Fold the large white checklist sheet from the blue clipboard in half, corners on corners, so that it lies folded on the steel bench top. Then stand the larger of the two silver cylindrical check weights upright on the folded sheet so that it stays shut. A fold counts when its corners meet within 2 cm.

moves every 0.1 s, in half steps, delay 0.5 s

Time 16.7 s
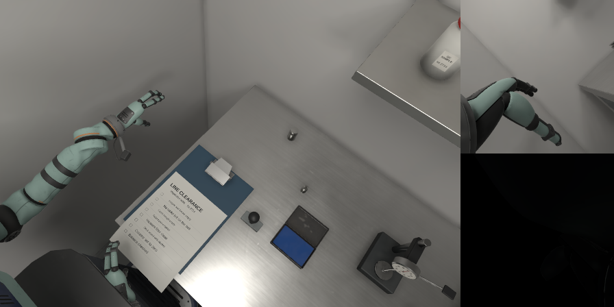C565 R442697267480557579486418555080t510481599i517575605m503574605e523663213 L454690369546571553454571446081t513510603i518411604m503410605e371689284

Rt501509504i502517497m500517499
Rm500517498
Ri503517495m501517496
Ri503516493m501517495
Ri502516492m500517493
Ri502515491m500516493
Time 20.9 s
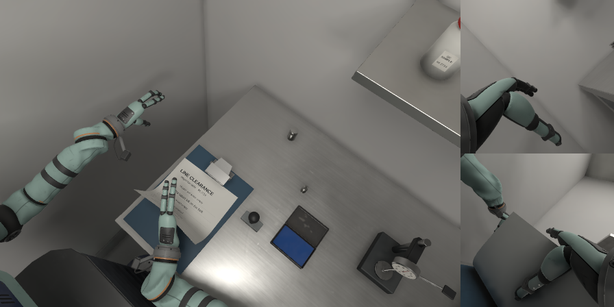C565 R475692302513554583508416553080t510490603i522620582m504629585e525657217 L454690369546571553454571446081t513510603i518411604m503410605e370689284

R514508522467508512500e504476526
R517506523467506512500
R518506524467504512500
R518508524467502512500
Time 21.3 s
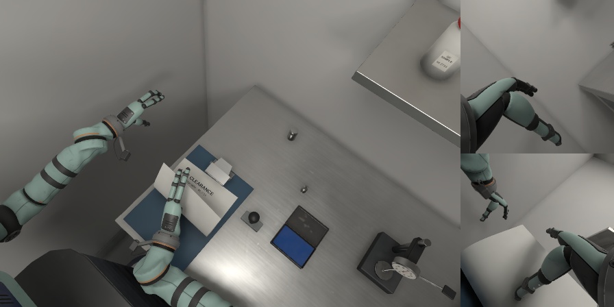C565 R479693307522567571520426564080t510490603i522620582m504629585e523659219 L454690369546571553454571446081t513510603i518411604m503410605e371689284

R517508523468500513500
R516508521471500511500e505460530
R512504516479500508500
R508500509487500506500
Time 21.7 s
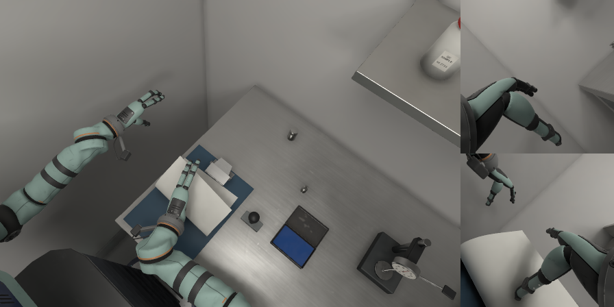C565 R483696312519584550529446579080t510490603i522620582m504629585e524654224 L454690369546571553454571446081t513510603i518411604m503410605e370689284

R502498503
R500498500497500499500
hold
hold
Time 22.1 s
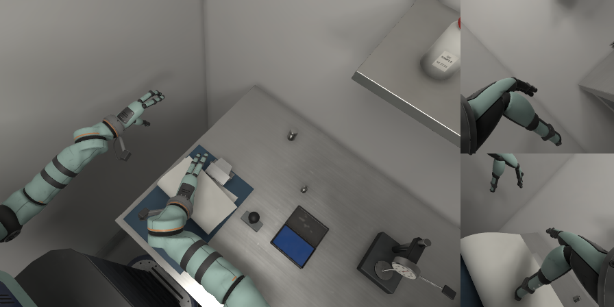C565 R486699316512594532533466588080t510490603i522620582m504629585e525646230 L454690370546571553454571446081t513510603i518411604m503410605e370689284

hold
hold
hold
R500496496
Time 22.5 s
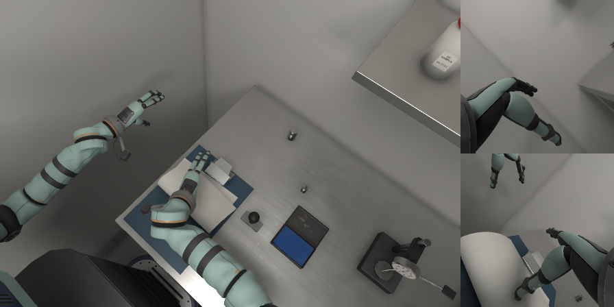C565 R487699317511595528533469589080t510490603i522620582m504629585e524645231 L454690369546571553454571446081t513510603i518411604m503410605e370689284

hold
hold
hold
hold
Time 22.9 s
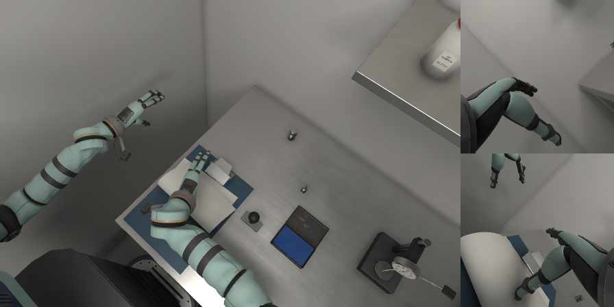C565 R487699317511595529533469589080t510490603i522620582m504629585e524645231 L454690369546571553454571446081t513510603i518411604m503410605e370689284

hold
hold
hold
hold
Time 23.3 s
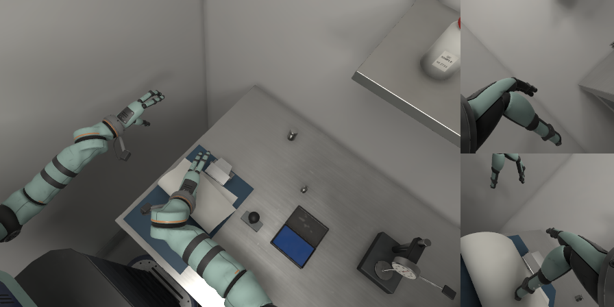C565 R487699317511595529533469589080t510490603i522620582m504629585e524645231 L454690369546571553454571446081t513510603i518411604m503410605e370689284

R505506508
R511514517498500501500
R509520513497500502500
R504524507497500502500
R503524501497500502500
R501524497e494506506
R499524498498500501500
R499520498498500501500
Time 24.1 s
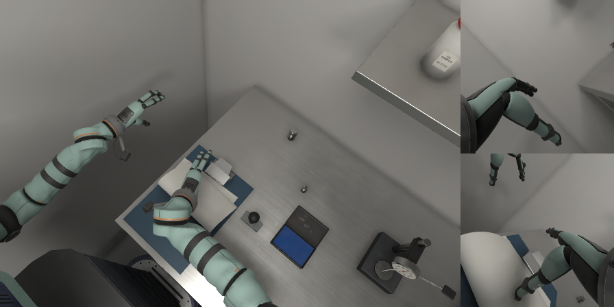C565 R488702319511596528533471590080t510490603i522620582m504629585e523646232 L454690369546571553454571446081t513510603i518411604m503410605e370689284

R501510497498500501500
hold
hold
hold
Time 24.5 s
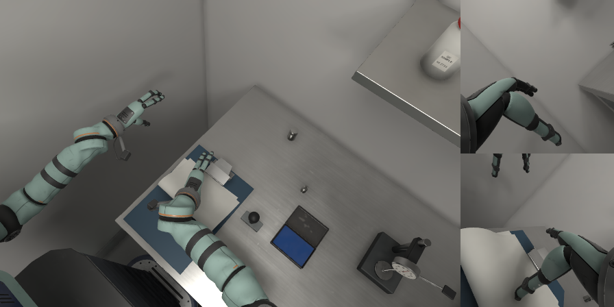C565 R488708320509596525534473590080t510490603i522620582m504629585e522647233 L454690369546571553454571446081t513510603i518411604m503410605e370689284

R499482498
R499470498
R496480500
R494496502
R496512500
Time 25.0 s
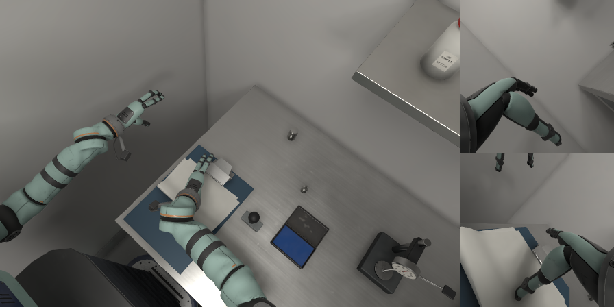C565 R488710320509597524534474590080t510490603i522620582m504629585e521648233 L454690369546571553454571446081t513510603i518411604m503410605e370689284

R499520498
R499514498
hold
hold
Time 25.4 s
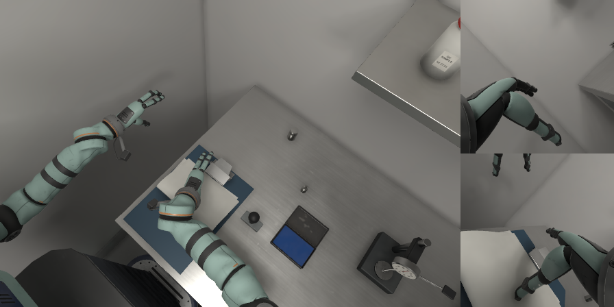C565 R488707320509597524534474590080t510490603i522620582m504629585e522647234 L454690369546571553454571446081t513510603i518411604m503410605e370689284

hold
R501476497e507484503
R498456497e512474504
R496448493e514474503
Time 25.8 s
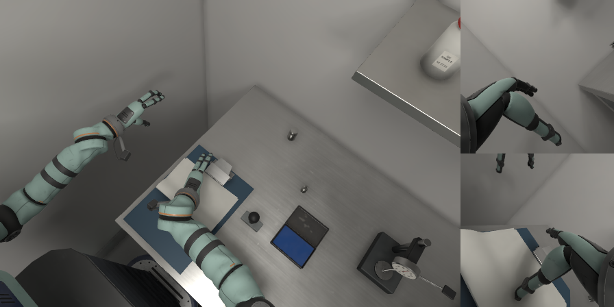C565 R488710320509597524534474590080t510490603i522620582m504629585e520649234 L454690369546571553454571446081t513510603i518411604m503410605e370689284

R492450488
R482470479
R476496470
R482516476
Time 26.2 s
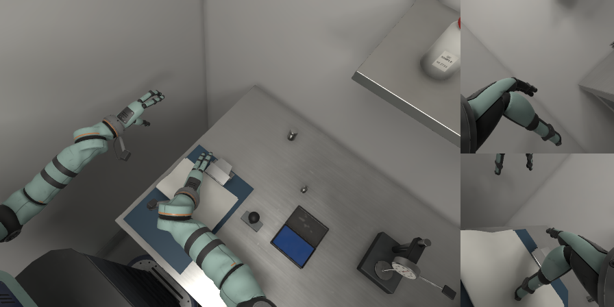C565 R487706320509597524534474590080t510490603i522620582m504629585e522646234 L454690370546571553454571446081t513510603i518411604m503410605e370689284

R494528490
R498532497e489512502
R499532498
R499530498
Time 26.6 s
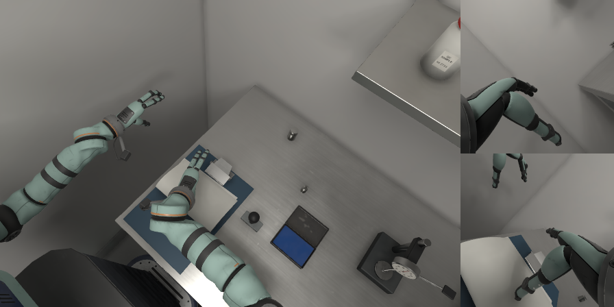C565 R484700316509597524534474590080t510490603i522620582m504629585e523645233 L454690369546571553454571446081t513510603i518411604m503410605e370689284

R501522497
R501496497
R499468498
R500452500
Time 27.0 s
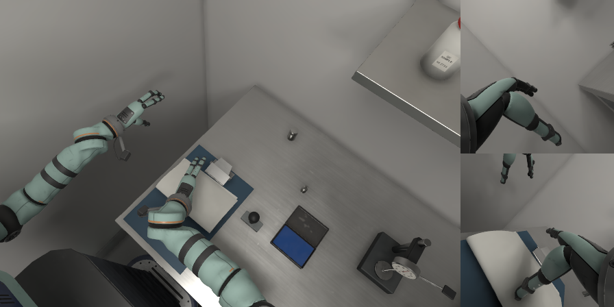C565 R483707315509597524534474590080t510490603i522620582m504629585e522648232 L454690370546571553454571446081t513510603i518411604m503410605e370689284

R506450501e514470508
R518462513
R529476524497500499500
R529488524
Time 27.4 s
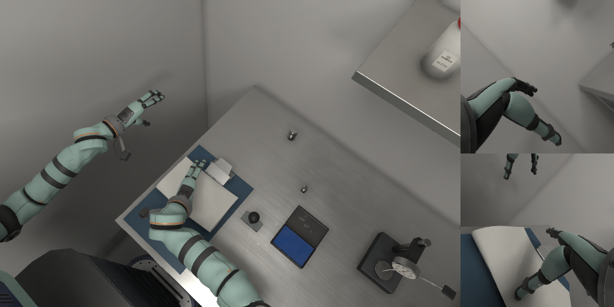C565 R483707315509597524534474590080t510490603i522620582m504629585e521649232 L454690369546571553454571446081t513510603i518411604m503410605e370689284

R522494517498500501500
R513494509
hold
hold
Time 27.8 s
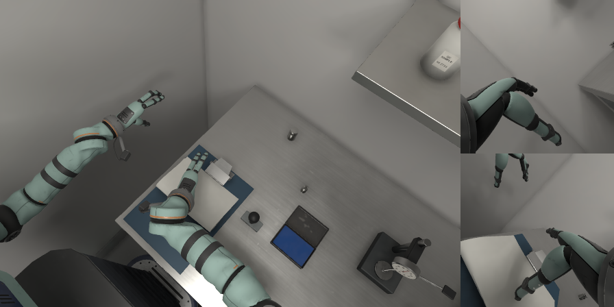C565 R487700318509597523534475591080t510490603i522620582m504629585e524643233 L454690369546571553454571446081t513510603i518411604m503410605e370689284

hold
hold
hold
R498500497
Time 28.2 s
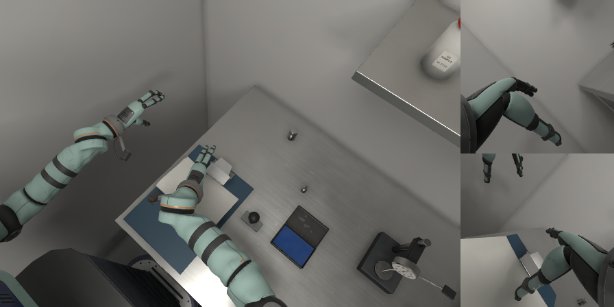C565 R490699321508597523534476591080t510490603i522620582m504629585e524641234 L454690369546571553454571446081t513510603i518411604m503410605e370689284

hold
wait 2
Rt502508502i498492509m500488511
Rt502509502i498494507m500486513
Ri497488510m499485512
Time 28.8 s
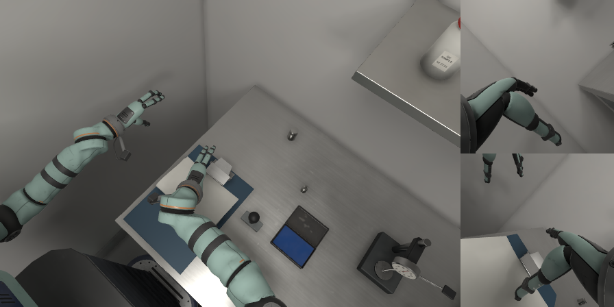C565 R490699321509597523534476591080t510490603i522620582m504629585e524642234 L454690369546571553454571446081t513510603i518411604m503410605e370689284

Rt501503501i498486511m499484510
Ri499485510m499483509
Rt500499500i499484509m500483508
Rt500500499i499484507m500482506
Rt500501499i499483506m500484504
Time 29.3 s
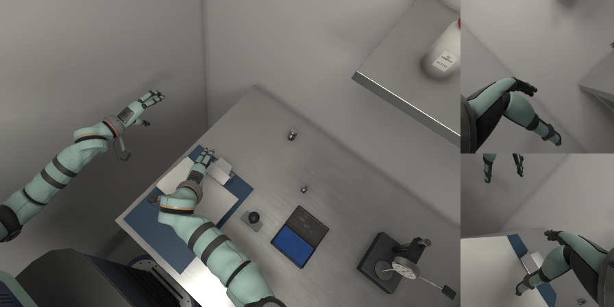C565 R490699321508597523534476591080t512497605i520613589m504616597e524642234 L454690369546571553454571446081t513510603i518411604m503410605e370689284

Rt500500499i499483504m500488502
Rt500501500i499486503m500491501
Rt501504500i500489501m500493499
Rt501506500i500493500m500494499
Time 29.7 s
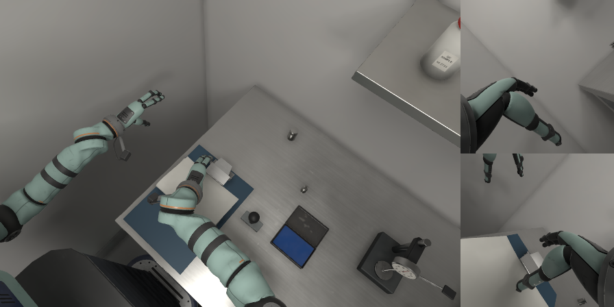C565 R490699321509597523534476591080t512498605i519594601m503596607e524642234 L454690369546571553454571446081t513510603i518411604m503410605e370689284

R501500497t500501500i500500499m500505497
R501512497t500503500i500499500m500502497
R501526497m500496497
R501530497i500499500m501492499
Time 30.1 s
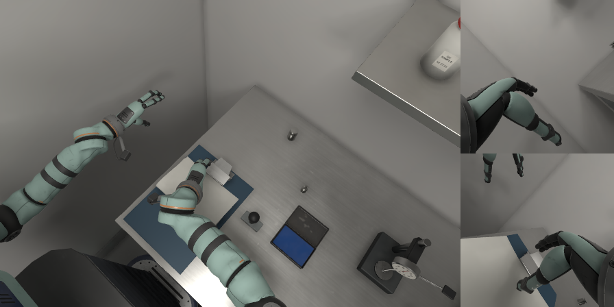C565 R490699321509597523534476591066t512500605i518576606m503582609e524642234 L454690369546571553454571446081t513510603i518411604m503410605e370689284

R499528498t500502500i500498500m500501500e490512504
R497522499t500514499i500491499m500499500
R496518500t500501500i500501500m500496500
R497518499t500508500i500495500
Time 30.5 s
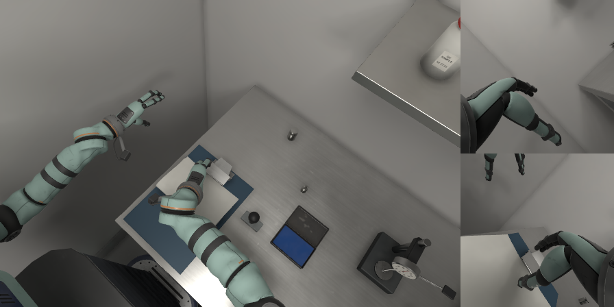C565 R490703321508597522534476591061t513504605i518573605m503581606e523644234 L454690369546571553454571446081t513510603i518411604m503410605e370689284

R497518495t500494500i500505500
R489510479
R481500460
R475500450t500494500e511512476
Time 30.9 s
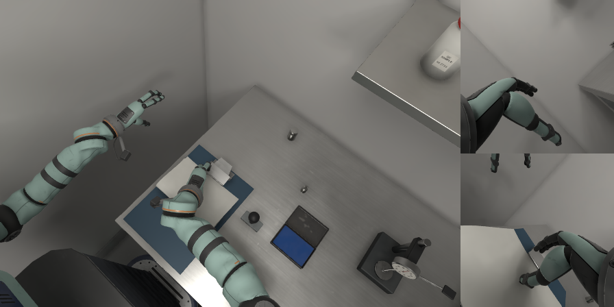C565 R490709321509597523534476591048t513512605i518568605m503577605e521646234 L454690369546571553454571446081t513510603i518411604m503410605e370689284

R473500446t500494500e508512476
R473500443t500494500e507516474
R478500443t500494500e508516471
R498500444
